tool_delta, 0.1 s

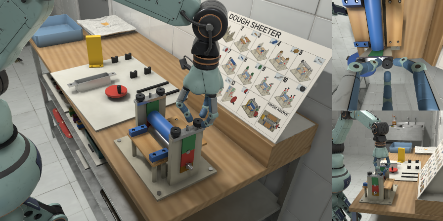R 96 446 632, -1 100 0, 100 1 0, 30, tips 0 -23 146, 20 11 146, -20 11 146. Base. Camera 660, 1 56 83, 100 -2 0

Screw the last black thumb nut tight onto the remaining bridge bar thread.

R500500500500500441501i500500500m500501500 B500500500
